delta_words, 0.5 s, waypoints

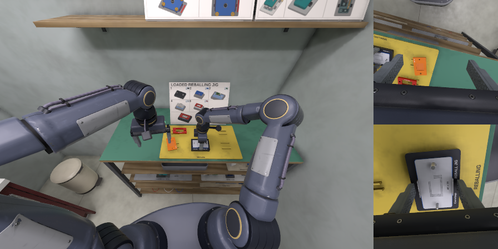R 86 641 455, 0 100 0, 0 0 -100, 71. L -133 418 301, 0 100 0, -99 0 -15, 110. Base. Camera 684, 0 72 69, 100 0 0

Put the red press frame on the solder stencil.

R left 8 up 31 away 7 tipnear 1 cw 5 tipleft 1 open 3 L right 0 B500500500
